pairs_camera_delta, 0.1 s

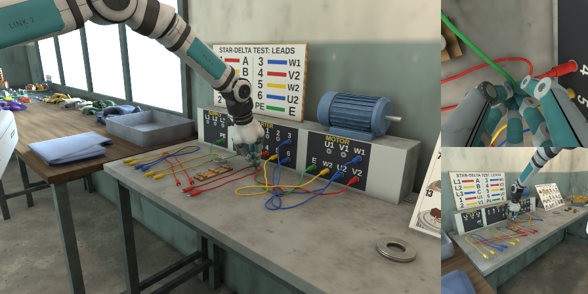R 110 43 1047, 26 82 51, 91 -4 -41, 2, tips 0 -10 148, 12 -4 147, 5 4 150, -5 8 151, -7 -3 150. Camera 403, -1 -95 -31

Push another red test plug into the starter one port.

position x=+1 y=+1 z=-1 grip=-1 thumb thumb_x=+0 thumb_y=+13 thumb_z=-7 index index_x=-13 index_y=+5 index_z=-8 middle middle_x=-12 middle_y=-14 middle_z=-10 ring ring_x=+11 ring_y=-17 ring_z=-11 little little_x=+17 little_y=+6 little_z=-10
